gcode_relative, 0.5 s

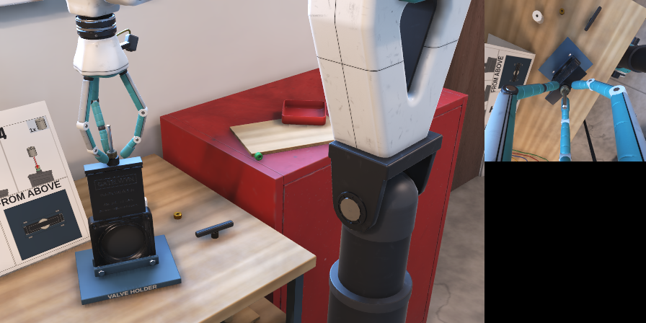R 429 166 255, 0 0 -100, -98 18 0, 26, tips 0 -19 199, 17 10 199, -17 10 199. Camera -363 602 691, 65 -61 -46, -69 -73 -1

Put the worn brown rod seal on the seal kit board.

G91 G1 X0.0 Y0.0 Z0.0 A0.0 B0.0 C0.0 S0.0
M100 (thumb) 0.0 6.7 0.0
M100 (index) -6.5 -3.4 0.0
M100 (middle) 6.4 -3.7 0.1
